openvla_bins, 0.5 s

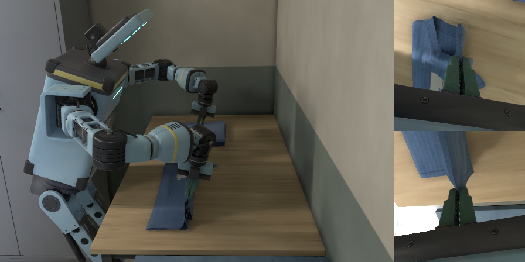R -26 211 1439, -20 92 35, 98 20 2, 4. L 12 -12 2044, -19 93 33, 98 19 1, 4. Base. Camera 831, -3 -94 -34

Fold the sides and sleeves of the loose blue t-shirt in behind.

150 143 133 129 126 133 2 149 144 133 129 126 134 6 128 128 128
